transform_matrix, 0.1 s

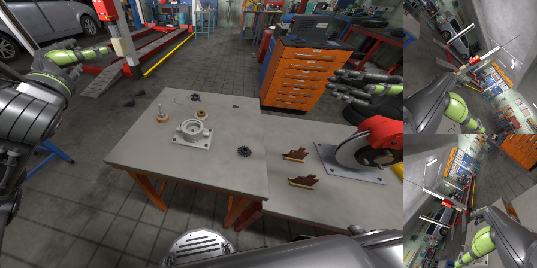R 324 -368 320, 44 89 7, 89 -42 -19, 96, tips 15 -12 123, 21 106 124, 4 106 125, -13 107 122, -28 104 102. L 503 197 358, 83 -55 10, -56 -83 1, 96, tips 15 12 123, 21 -106 124, 4 -106 125, -13 -107 122, -28 -104 102. Base. Head -9 47. Camera 99 -13 450, 68 -10 -73, -15 -99 0
right matrix: 0.137 0.886 0.443 0.324 -0.144 -0.425 0.894 -0.368 0.980 -0.186 0.069 0.320; gripper: 0.096; thumb: 0.015 -0.012 0.123; index: 0.021 0.106 0.124; middle: 0.004 0.106 0.125; ring: -0.013 0.107 0.122; little: -0.028 0.104 0.102
left matrix: -0.075 -0.559 0.826 0.503 0.068 -0.829 -0.555 0.197 0.995 0.014 0.100 0.358; gripper: 0.096; thumb: 0.015 0.012 0.123; index: 0.021 -0.106 0.124; middle: 0.004 -0.106 0.125; ring: -0.013 -0.107 0.122; little: -0.028 -0.104 0.102
base: 0.000 0.000 0.000
head: -0.150 0.816

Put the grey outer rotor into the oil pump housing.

right matrix: 0.137 0.886 0.443 0.324 -0.143 -0.425 0.894 -0.368 0.980 -0.186 0.069 0.320
left matrix: -0.075 -0.559 0.826 0.503 0.068 -0.829 -0.555 0.197 0.995 0.014 0.101 0.359
base: 0.000 0.001 -0.003
